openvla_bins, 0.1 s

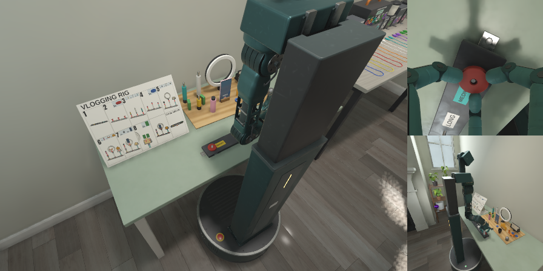R 342 -86 1153, -3 61 79, 41 73 -55, 34, tips 0 -27 137, 21 12 136, -21 12 136. Base. Camera 846, 0 -65 -76

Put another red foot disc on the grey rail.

128 128 128 128 128 128 34 128 128 128 129 129 129 127 128 129 128 128 128
